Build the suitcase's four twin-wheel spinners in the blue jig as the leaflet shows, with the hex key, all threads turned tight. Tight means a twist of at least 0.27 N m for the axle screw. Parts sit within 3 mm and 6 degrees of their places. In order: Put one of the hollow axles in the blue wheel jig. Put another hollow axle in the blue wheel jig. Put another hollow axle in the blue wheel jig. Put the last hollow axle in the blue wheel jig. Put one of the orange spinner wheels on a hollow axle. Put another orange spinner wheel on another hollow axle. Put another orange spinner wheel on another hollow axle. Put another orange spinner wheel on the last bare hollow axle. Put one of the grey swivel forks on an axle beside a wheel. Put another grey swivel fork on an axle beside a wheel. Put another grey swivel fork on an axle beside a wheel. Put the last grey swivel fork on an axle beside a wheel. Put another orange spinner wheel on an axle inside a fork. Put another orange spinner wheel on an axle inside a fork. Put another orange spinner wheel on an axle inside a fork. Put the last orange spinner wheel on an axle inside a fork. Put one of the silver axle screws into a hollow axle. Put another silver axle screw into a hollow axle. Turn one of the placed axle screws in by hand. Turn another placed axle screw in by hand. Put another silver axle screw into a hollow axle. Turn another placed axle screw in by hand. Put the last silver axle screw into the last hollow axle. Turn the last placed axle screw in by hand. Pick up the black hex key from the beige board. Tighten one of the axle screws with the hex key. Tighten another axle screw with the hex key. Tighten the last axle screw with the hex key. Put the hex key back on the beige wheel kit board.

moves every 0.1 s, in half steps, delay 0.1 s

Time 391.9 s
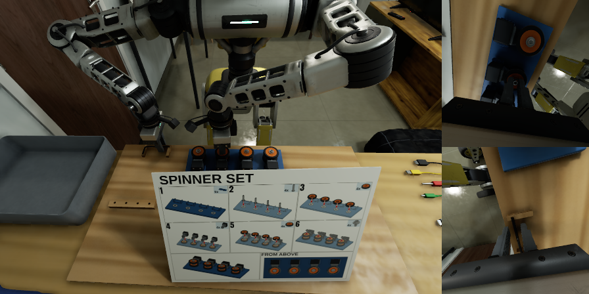C550 R438642368500600500497500400024e384561407 L495630353500600501500499600009e560546339

hold
hold
R500500500500500500476 L500500500500498500515
hold
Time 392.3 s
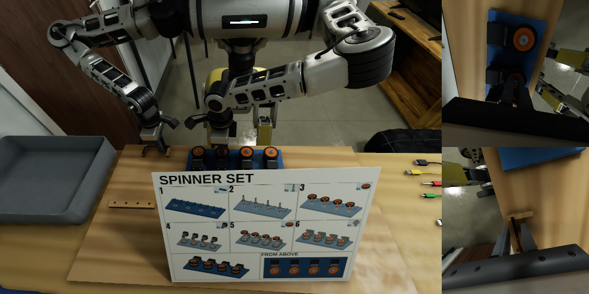C550 R438642368500600500497500400024e384561407 L495630353500600501508499600009e560546339

hold
hold
hold
R500498500 L500496500
R500494500 L500490500
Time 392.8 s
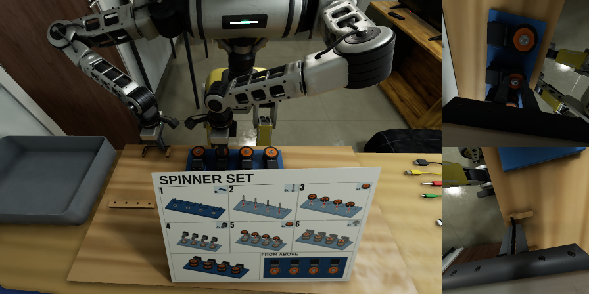C550 R438642368500600500497500400005e384561407 L495630353500600501508499600024e560546339

R500486500 L503478500501494501500
R500480500 L506470500503484506500
R504472498500504500500 L513470498507466510500
R510466495499508501500 L518474495513446515500
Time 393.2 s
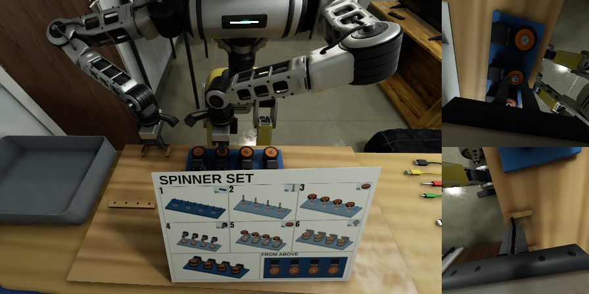C550 R438640368500600500497500400005e384560408 L495626353498600502502498600024e562544339

R522462488496516502500 L525482493519430520500
R533462482494524500500 L528490493525418520500
R546464474493534499500 L528494493532414519500e588516511
R557470471491540497500 L528496493536414517500
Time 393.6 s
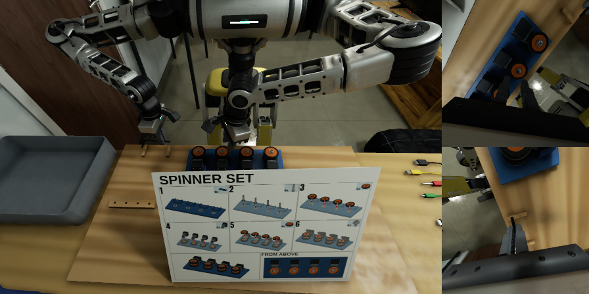C550 R443632366499600497485497401005e384560405 L500622352482598510457483588024e578546340

R567476466490548499500 L529496492540416515500
R572478460489552498500 L531496493544418514500
R575478458487554496500e545532408 L532492492548420509500
R575480460487556493500 L531492493553422508500e571526535
